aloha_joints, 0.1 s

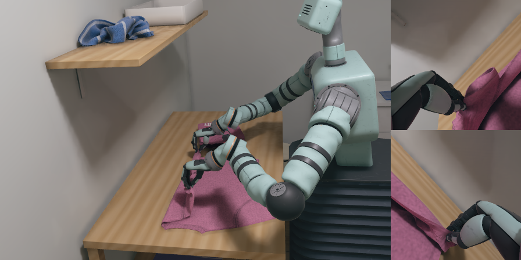R joints 44 41 -50 110 27 -86 93, 554 -131 48, 33 0 -95, 95 1 33, 0, tips 11 31 104, 18 41 105, 4 41 105. L joints 35 60 -40 128 35 -85 94, 504 221 93, 33 0 -94, -94 -1 -33, 0, tips 13 -32 105, 18 -43 106, 4 -38 105. Torso joints 217. Base. Camera 202 1298 739, 22 -90 -38, -97 -21 -8
[0.603, 1.047, -0.706, 2.238, 0.606, -1.484, 1.639, 0.00, 0.013, -0.032, 0.105, 0.018, -0.043, 0.106, 0.004, -0.038, 0.105, 0.766, 0.709, -0.866, 1.925, 0.466, -1.506, 1.630, 0.00, 0.011, 0.031, 0.104, 0.018, 0.041, 0.105, 0.004, 0.041, 0.105, 0.217, 0.000, 0.000, 0.000]

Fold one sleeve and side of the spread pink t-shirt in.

[0.522, 1.040, -0.723, 2.266, 0.480, -1.452, 1.664, 0.00, 0.017, -0.069, 0.084, 0.015, -0.018, 0.092, 0.005, -0.027, 0.098, 0.732, 0.713, -0.878, 1.948, 0.403, -1.498, 1.649, 0.00, 0.017, 0.065, 0.086, 0.015, 0.019, 0.092, 0.004, 0.031, 0.098, 0.217, 0.000, 0.000, 0.000]
